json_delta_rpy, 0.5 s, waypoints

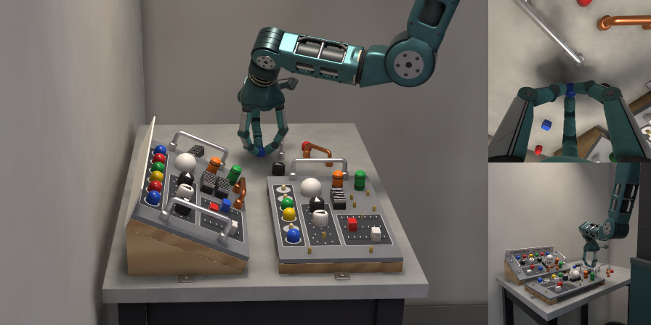R 477 -18 897, 0 0 -100, -57 82 0, 14, tips 0 -14 151, 14 8 152, -14 8 152. Base. Camera -84 1463 1546, 34 -85 -40, -93 -38 1

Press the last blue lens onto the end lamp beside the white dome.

{"arm": {"position": {"x": -27.1, "y": 92.0, "z": 28.2}, "rotation": {"roll": -0.3, "pitch": -0.1, "yaw": 17.9}, "grip": 0.00, "thumb": {"thumb_x": 0.0, "thumb_y": 11.4, "thumb_z": -5.8}, "index": {"index_x": -14.8, "index_y": -8.3, "index_z": -8.8}, "middle": {"middle_x": 15.8, "middle_y": -9.3, "middle_z": -9.1}}, "base": {"forward": -0.2, "left": 0.0, "turn_left": 0.0}}
